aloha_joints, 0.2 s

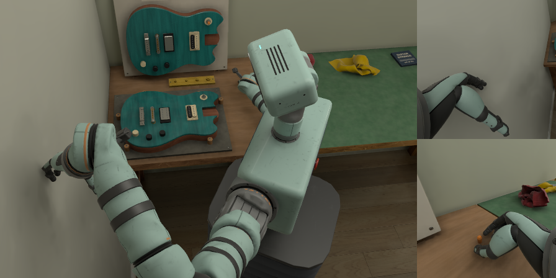R joints -3 19 37 81 -10 -58 129, 304 -690 1, 61 -35 -71, -50 -87 0, 16, tips 13 20 104, 12 59 105, 5 37 62. L joints 17 123 21 108 144 -94 61, 346 343 544, 0 0 -100, -100 0 0, 81, tips 13 10 103, 18 -89 104, 4 -90 105. Torso joints 396. Base. Camera -67 665 1223, 24 -60 -76, -92 -39 2
[0.293, 2.147, 0.371, 1.891, 2.520, -1.640, 1.056, 1.00, 0.013, 0.010, 0.103, 0.018, -0.089, 0.104, 0.004, -0.090, 0.105, -0.047, 0.328, 0.648, 1.412, -0.168, -1.006, 2.243, 0.19, 0.013, 0.020, 0.104, 0.012, 0.059, 0.105, 0.005, 0.037, 0.062, 0.396, 0.000, 0.000, 0.000]

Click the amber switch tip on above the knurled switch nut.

[0.293, 2.147, 0.371, 1.891, 2.520, -1.640, 1.056, 1.00, 0.013, 0.010, 0.103, 0.018, -0.089, 0.104, 0.003, -0.090, 0.105, -0.049, 0.326, 0.650, 1.425, -0.159, -1.016, 2.237, 0.19, 0.013, 0.020, 0.104, 0.012, 0.059, 0.105, 0.005, 0.037, 0.062, 0.396, 0.000, 0.000, 0.000]
